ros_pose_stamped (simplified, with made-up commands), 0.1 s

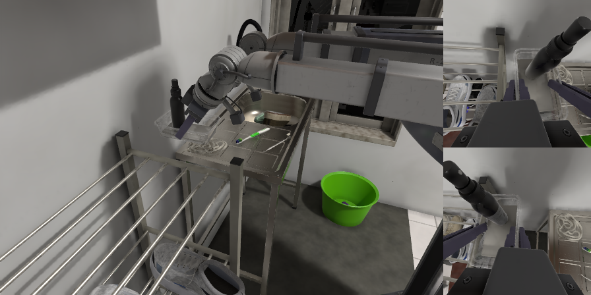R 610 -421 1019, 56 -18 -81, -53 -83 -18, 7. L 662 -347 1019, 40 -43 -81, -53 -83 18, 8. Camera 690 312 1387, -16 -83 -54, -98 20 -1
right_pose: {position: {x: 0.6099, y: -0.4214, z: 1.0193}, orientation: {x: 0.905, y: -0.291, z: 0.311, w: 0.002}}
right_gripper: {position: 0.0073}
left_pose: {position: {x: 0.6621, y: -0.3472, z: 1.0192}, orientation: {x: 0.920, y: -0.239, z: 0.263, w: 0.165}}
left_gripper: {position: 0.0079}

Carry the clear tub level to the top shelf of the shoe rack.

right_pose: {position: {x: 0.6370, y: -0.3726, z: 1.0200}, orientation: {x: 0.903, y: -0.295, z: 0.311, w: 0.003}}
right_gripper: {position: 0.0052}
left_pose: {position: {x: 0.6892, y: -0.2994, z: 1.0189}, orientation: {x: 0.918, y: -0.244, z: 0.266, w: 0.165}}
left_gripper: {position: 0.0077}
